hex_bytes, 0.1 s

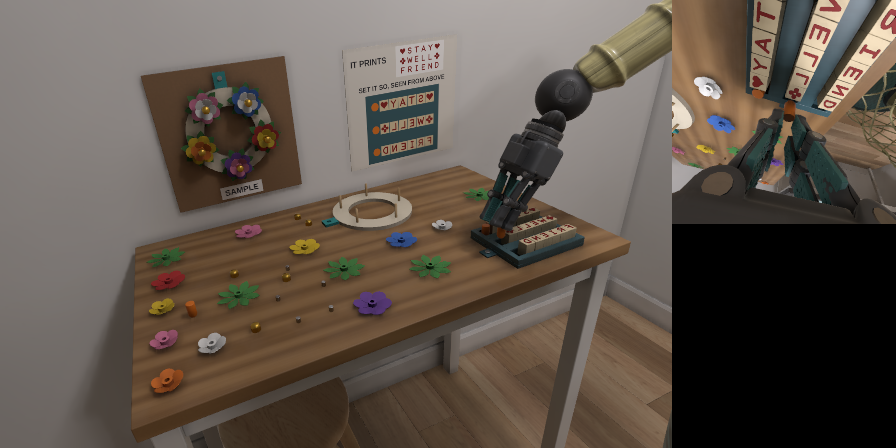R 269 377 698, -46 87 -19, 39 0 -92, 14. Base. Camera 1235, -4 46 89, 100 9 0

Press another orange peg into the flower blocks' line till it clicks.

82C7FB83A800800800FFF800800800
